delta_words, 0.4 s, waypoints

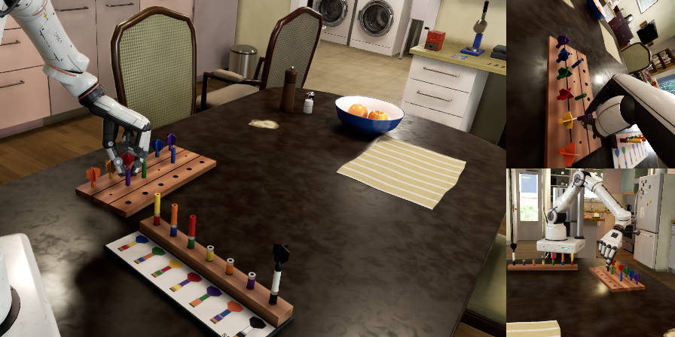R -252 594 1116, 9 97 -24, 93 1 36, 0, tips 21 51 176, 23 79 178, 9 63 90, -14 60 80, -31 59 73. Camera 659, 5 45 89, 99 -11 0

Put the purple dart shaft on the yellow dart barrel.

R right 28 up 34 near 15 tipright 1t501508498i501493498m500499500r500501499l501499501
